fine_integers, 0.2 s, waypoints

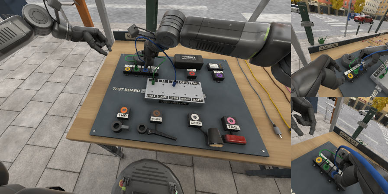R 575 71 78, -6 22 -97, 96 26 0, 11, tips 15 28 124, 15 65 125, 6 43 74, -10 41 66, -22 39 60. L 574 242 130, -17 -64 -74, -97 26 0, 7, tips 15 -31 124, 15 -62 125, 6 -43 74, -10 -40 66, -22 -39 59. Base. Camera 151 12 417, 56 9 -82, 12 -99 -2
57486,7077,7775,-17935,-23493,-2076,1060,1486,2837,12448,1531,6465,12547,647,4329,7424,-975,4058,6565,-2152,3883,5970,57353,24188,13004,15203,-19841,5820,706,1516,-3072,12449,1544,-6228,12536,630,-4328,7415,-982,-3994,6587,-2172,-3875,5946,0,0,0

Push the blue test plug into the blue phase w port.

57726,7165,7746,-17930,-23493,-2075,970,1496,2992,12449,1523,6313,12544,639,4319,7423,-980,4083,6508,-2044,3914,5941,57384,24161,12976,15206,-19837,5817,736,1514,-3084,12449,1528,-6212,12534,624,-4323,7403,-986,-3985,6587,-2105,-3892,5877,2,-4,-1
